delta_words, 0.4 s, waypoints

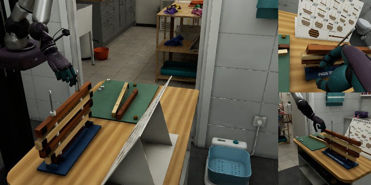R -290 485 1102, 15 98 12, 65 -1 -76, 27, tips 15 26 124, 24 68 125, 7 68 126, -10 40 66, -21 40 59. Base. Camera 689, 0 44 90, 100 0 0

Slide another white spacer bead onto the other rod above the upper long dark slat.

R right 36 down 43 away 148 tipnear 1 ccw 1 tipleft 1 close 1t500500500i500500500m500500500r500500500l500500500 B500500500
